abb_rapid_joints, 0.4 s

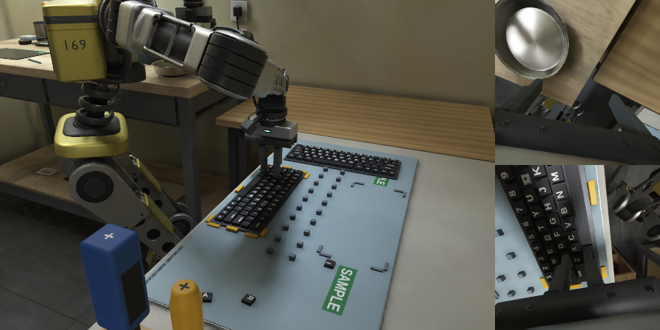R joints 75 70 -101 126 -109 73 13, 321 -268 31, 0 0 -100, -72 69 0, 21. L joints 133 86 -114 135 -75 101 -70, 279 316 236, 0 0 -100, 87 -50 0, 110. Torso joints 372. Base. Camera -3 -1070 452, 29 86 -43, 95 -32 0
T_ROB_R: MoveAbsJ [75.4,69.6,-101.4,125.7,-109.3,73.0,13.2], vmax, fine, tool0;
T_ROB_R: g_MoveTo 21.1;
T_ROB_L: MoveAbsJ [132.7,86.5,-114.2,135.3,-74.9,101.2,-70.0], vmax, fine, tool0;
T_ROB_L: g_MoveTo 110.0;
Set_torso [371.6];
Set_base [0.0,0.0,0.0];

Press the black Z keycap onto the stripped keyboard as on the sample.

T_ROB_R: MoveAbsJ [75.7,69.6,-101.2,125.8,-108.8,73.4,13.1], vmax, fine, tool0;
T_ROB_R: g_MoveTo 0.1;
Set_base [-0.1,0.0,0.0];
